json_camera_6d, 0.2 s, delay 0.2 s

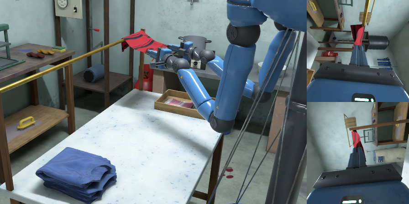R 92 -297 1821, -80 -31 52, -6 89 45, 3. L -13 -242 1668, -62 -38 69, 18 -92 -35, 2. Base. Camera 759, 5 -92 -39
{"right": {"position": [0.092, -0.297, 1.821], "rotation": [0.600, -0.329, 0.729, -0.059, 0.891, 0.451], "gripper": 0.003}, "left": {"position": [-0.013, -0.242, 1.668], "rotation": [-0.768, 0.092, -0.634, 0.177, -0.920, -0.349], "gripper": 0.002}, "base": [0.000, 0.000, 0.000]}

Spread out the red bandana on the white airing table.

{"right": {"position": [0.133, -0.289, 1.782], "rotation": [0.628, -0.301, 0.717, 0.039, 0.933, 0.357], "gripper": 0.005}, "left": {"position": [0.018, -0.242, 1.632], "rotation": [-0.725, 0.156, -0.670, 0.040, -0.963, -0.267], "gripper": 0.000}, "base": [0.000, 0.000, 0.000]}
